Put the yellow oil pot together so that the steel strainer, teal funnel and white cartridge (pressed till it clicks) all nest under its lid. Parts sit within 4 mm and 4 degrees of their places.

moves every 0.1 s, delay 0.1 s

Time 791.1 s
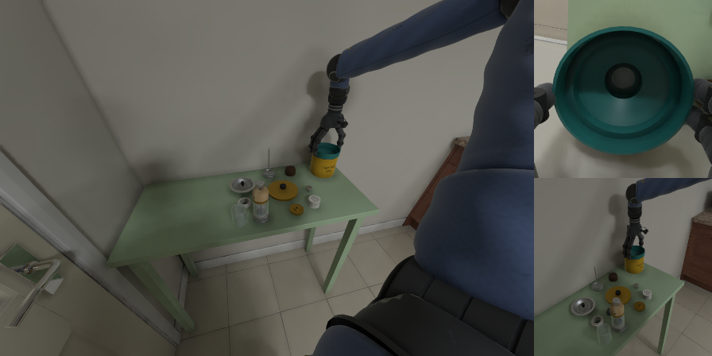C536 R572604450500600500406500467127t500425677i515574678m485574678e613478352

Rt500499500i500501500m500501500
Rt500498500i500502500m500502500
Rt500497500i500503500m500503500
Rt500496500i500504500m500504500
Rt500494500i500505500m500505500
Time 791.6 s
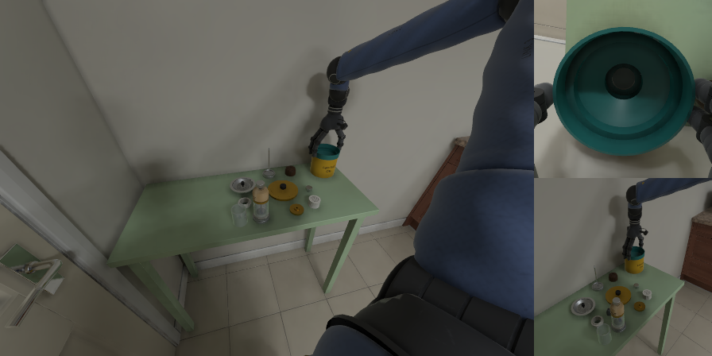C536 R572605450500600500406500467134t500421677i515577678m485578678e613478352

Rt500496500i500505500
hold
hold
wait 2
R499490498
R499481498500499500500t500506500i500496500m500496500
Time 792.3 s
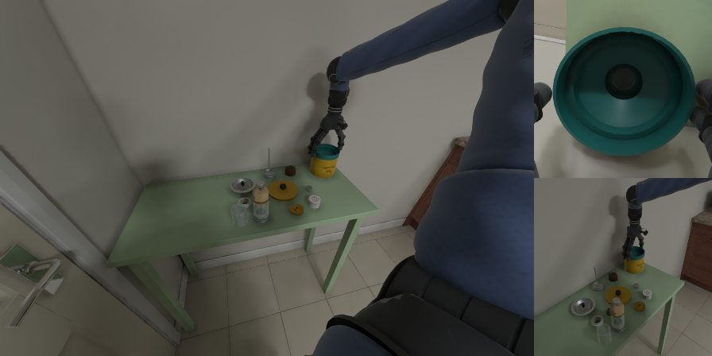C536 R572605450500600500406500467143t500417677i515582678m485582678e613478351

R498473494500496500500t500513500i500489500m500488500
R495470488500493500500t500512500i500489500
R490475476500488500500t500508500i500489500m500489500
R486484464500483500500t500504500i500489500m500489500e504484481
R484493458500481500500t500503500i500489500m500488500e507487480
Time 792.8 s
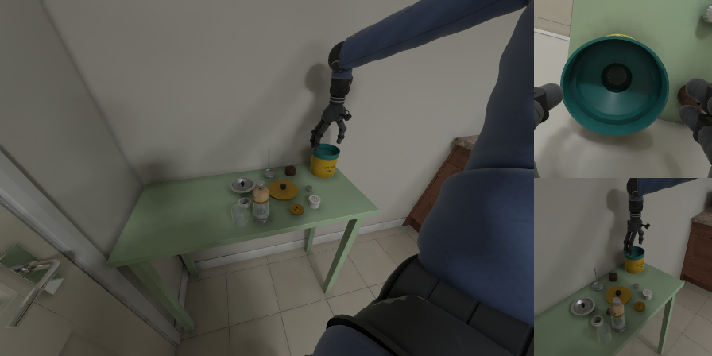C536 R569593443500600500411500454116t500430677i515569678m485568678e614469343

R484497457500481499500t500505500i500489500m500489500e509492482
R483502457499481500500t500507500i500489500m500488500e510495485
R483504457499480500500t500508500i500489500m500488500e510496486
R483506457499481500500t500509500i500488500m500488500e510498488
R483509457499481500500t500509500i500488500m500488500e509499490
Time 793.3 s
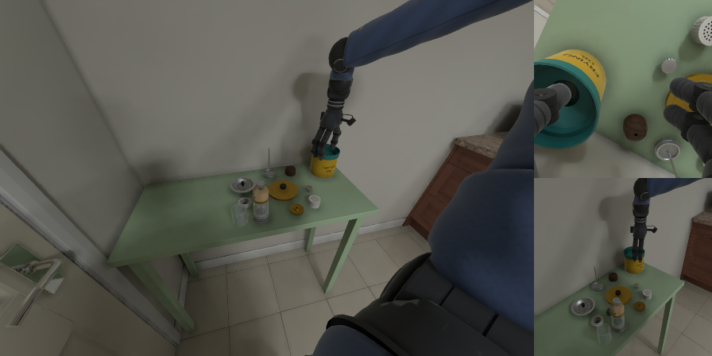C536 R560593421500600501434501425091t500438677i515552678m485551678e620465332

R484511459499481500500t500509500i500489500m500495500
R484514459499481500500t500509500i500495500m500495500
R484517460499481500500t500511500i500496500m500496500
R485520462499481501500t500511500
R486524466500481501500t500506499i500492499m500494499
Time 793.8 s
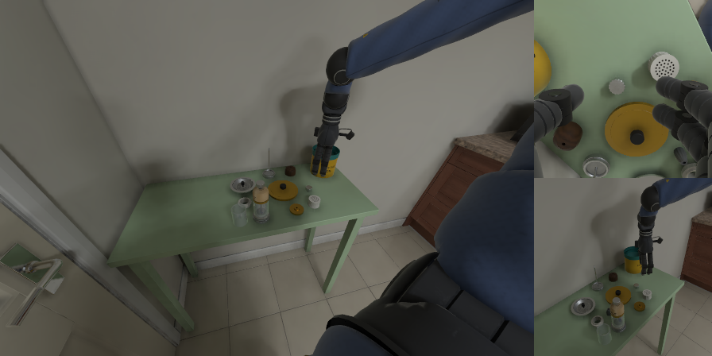C536 R552602399501600500465501406066t500453677i515541678m485541678e623465329

R488528469500481500500i500499500m500499500
R491529477499483500500t500502500
R494528485499486501500
R497521493500491501500
R499515496500495500500
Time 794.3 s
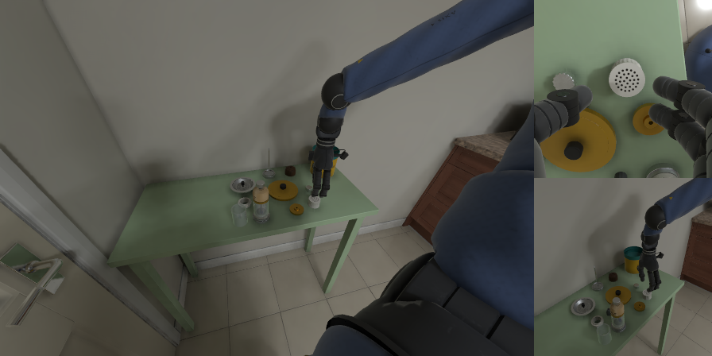C536 R547617387500600500494500400058t500459677i515539678m485539678e623469335

R500506498
hold
hold
hold
hold
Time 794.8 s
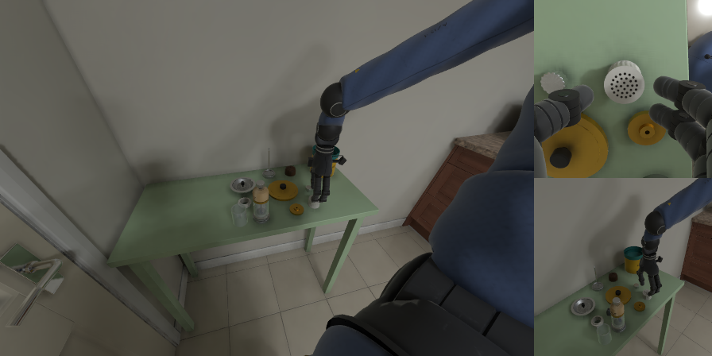C536 R547620387500600500497500400058t500459677i515539678m485539678e623470337

hold
R499499499
R499500499
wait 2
R500498499
hold
R500501499t500502500i500498500m500498500
R501508499t500508499i500494499m500494499
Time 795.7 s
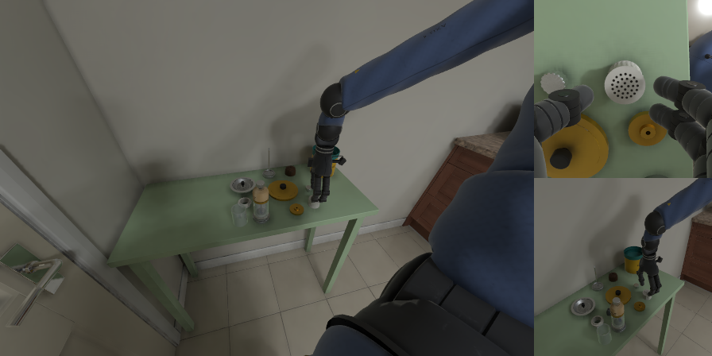C536 R547620387500600500497500400058t500459677i515539678m485539678e622471337

R501512499t500503499i500497499m500498499
R501512499t500509498i500492499m500492499
R500510498t500499500i500501500m500501500
R499507498t500498501i500501501
R499503499m500503501
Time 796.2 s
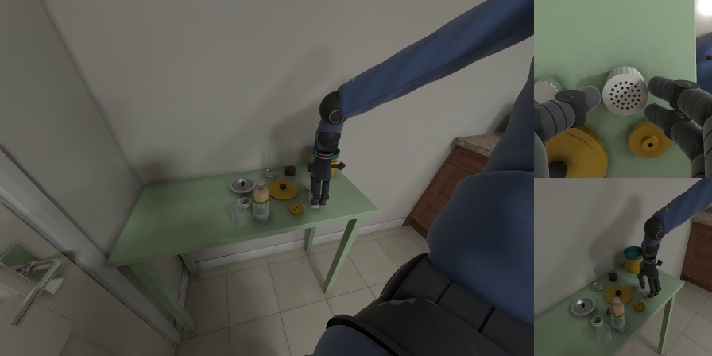C536 R548626387500600499497499400045t500466676i515534678m485533677e622474341

hold
hold
Rt500504500i500495500m500496500
Rt500512500i500487500m500488500
Rt500512500m500488500
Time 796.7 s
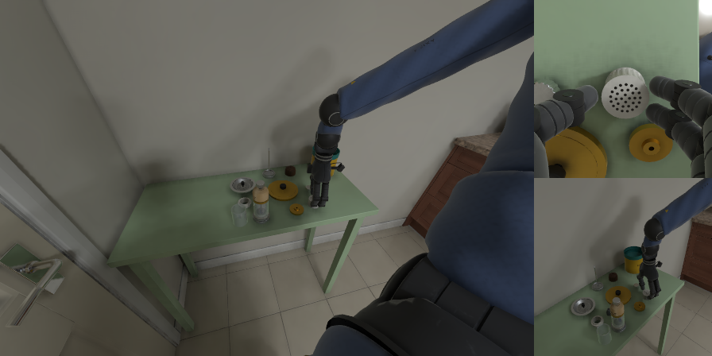C536 R548627387500600500497500400041t500468677i515531679m485531679e622474341

Rt500504499i500497499m500497499
Rt500510496i500493497m500493497
Rt500516493i500488495m500488495
Rt500517494
R499494498t500518494i500486496m500486496
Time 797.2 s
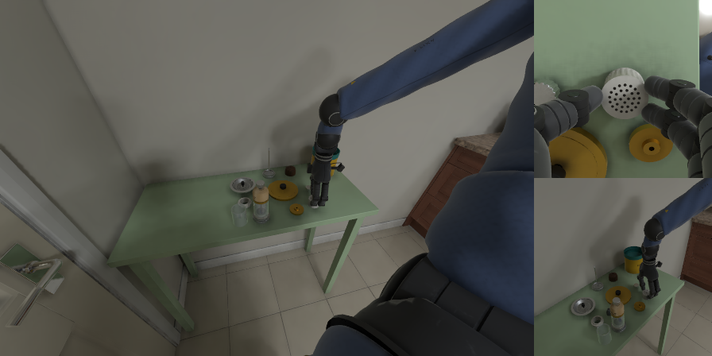C536 R548627387500600500497500400039t500469676i515530678m485530678e622474341

R499488498e502496494
R500481499e503492489
R500478499e503492488
R499485498e503495493
R499494499e502500499
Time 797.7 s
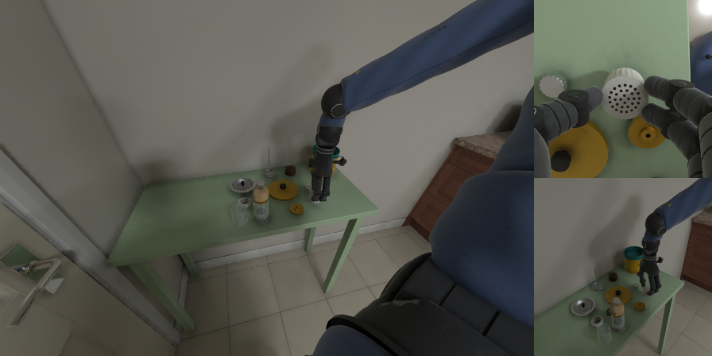C536 R548619387500600500497500400039t500469676i515530678m485530678e623470336

R500499499500500500500e502502501
hold
R500497499
R500490500500504500500
R501481503500508500500
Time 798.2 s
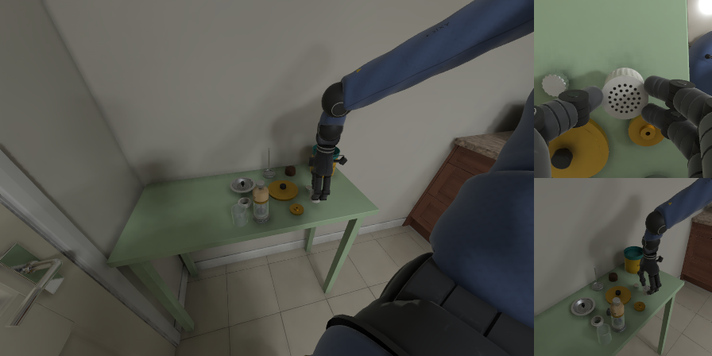C536 R548618388500600500495500400039t500469676i515530678m485530678e623470335

R504474510500512500500
R507469518500515500500
R510469526500518500500
R512471531500519500500
R513473535500519500500
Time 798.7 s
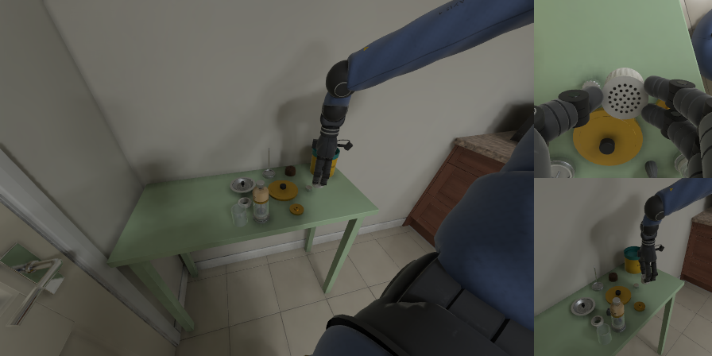C536 R552604399499600500467499406039t500469676i515530678m485530678e624466330

R514475536501519499500
R514477536501520499500
R514479537500520499500
R515481538500519500500
R515483538501519500500
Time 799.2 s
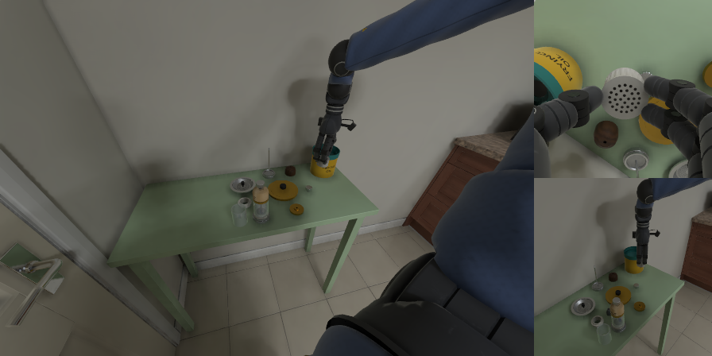C536 R560593420499600499435499424039t500469676i515530678m485530678e620465333

R516485538501519499500
R515486539501519499500
R514488540501520500500
R515491539501519500500
R514496534501517499500
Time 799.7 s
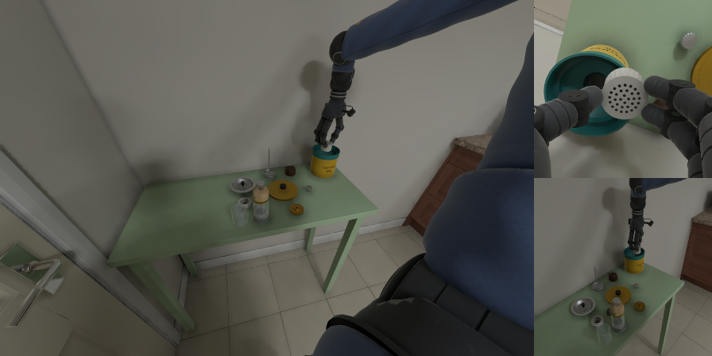C536 R569587441499600499412499452039t500469676i515530678m485530678e613468342

R512501528501514499500
R507507516501509500500
R503509506501505500500
R500506500
hold
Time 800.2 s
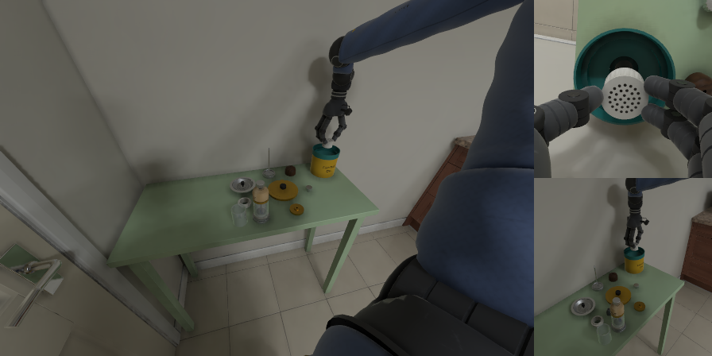C536 R572591450500600500406500467039t500469676i515530678m485530678e611471347

hold
hold
R500509499
R500521499
R500531499
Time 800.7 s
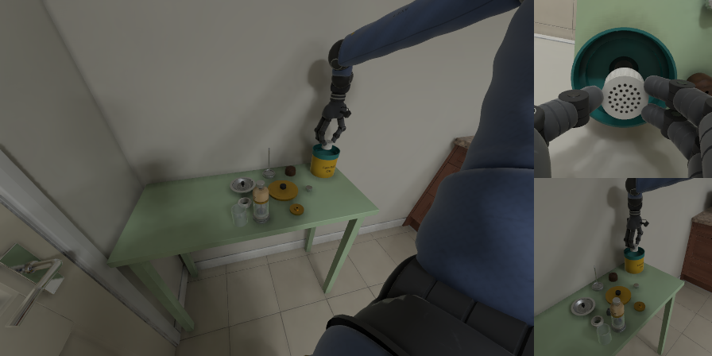C536 R572595450500600500406500466039t500469676i515530678m485530678e612474349

R499533498
R500527498
R500518498e501511508
R500514498
R499511498
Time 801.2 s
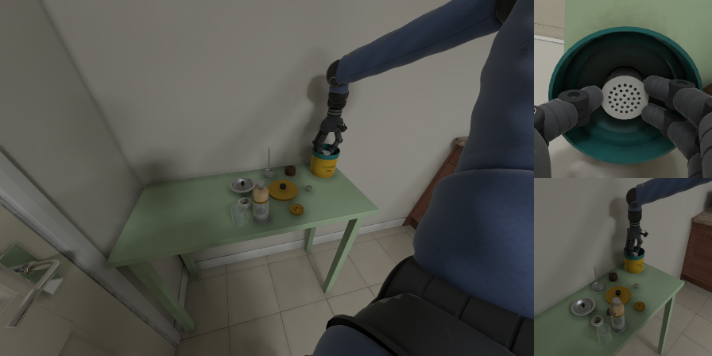C536 R572609450500600500406500466038t500469676i515529678m485530678e613479353

R499506499
hold
R499500498
R499497498t500514497i500490498m500490498
R500495498t500505499i500497499m500496499
